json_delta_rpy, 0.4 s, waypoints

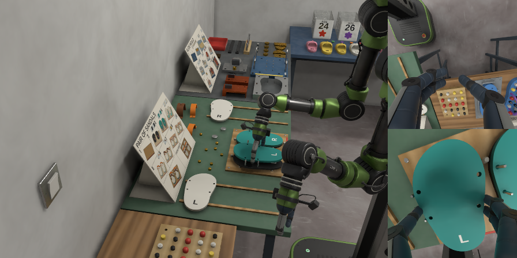R 462 -119 61, 2 0 -100, -19 -98 0, 109, tips 0 -64 145, 12 63 147, -12 63 147. L 358 460 231, 0 0 -100, 25 97 0, 22, tips 0 20 146, 12 -19 146, -12 -19 146. Base. Camera 449 1327 1139, 17 -81 -56, -98 -20 0

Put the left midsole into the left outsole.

{"right": {"position": {"x": -1.7, "y": 2.1, "z": -2.7}, "rotation": {"roll": 0.4, "pitch": -0.1, "yaw": 0.1}, "grip": 0.75, "thumb": {"thumb_x": 0.0, "thumb_y": 26.6, "thumb_z": 1.9}, "index": {"index_x": 0.0, "index_y": -22.1, "index_z": 2.1}, "middle": {"middle_x": 0.0, "middle_y": -24.1, "middle_z": 2.6}}, "left": {"position": {"x": 0.4, "y": -0.4, "z": 0.1}, "thumb": {"thumb_x": 0.0, "thumb_y": 0.3, "thumb_z": 0.1}, "index": {"index_x": 0.0, "index_y": -0.4, "index_z": 0.1}, "middle": {"middle_x": 0.0, "middle_y": 0.3, "middle_z": 0.1}}, "base": {"forward": 0.1, "left": 0.0, "turn_left": 0.0}}
